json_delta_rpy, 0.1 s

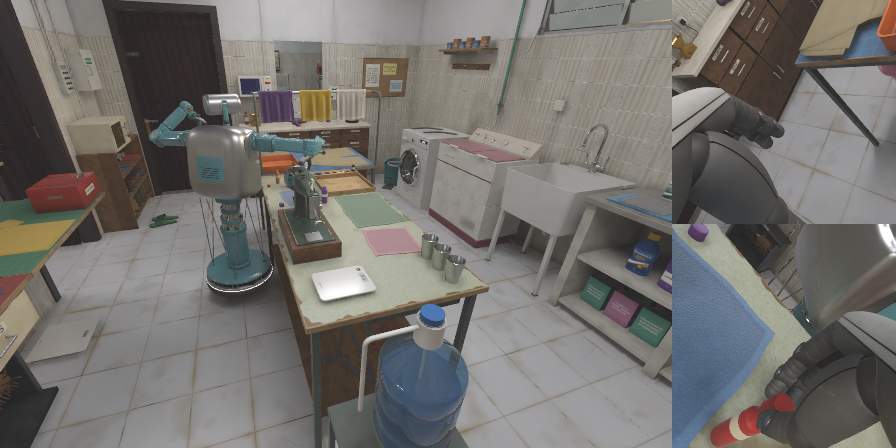R 276 -430 910, -1 3 -100, -69 73 3, 11, tips 15 34 123, 21 58 125, 3 61 125. L 391 411 1095, 0 0 -100, -100 0 0, 96, tips 15 12 123, 21 -106 124, 4 -106 125. Base. Camera -1637 -1167 1576, 86 23 -46, 27 -96 1

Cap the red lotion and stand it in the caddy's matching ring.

{"right": {"position": {"x": 0.1, "y": 0.1, "z": -2.3}, "grip": 0.00}}
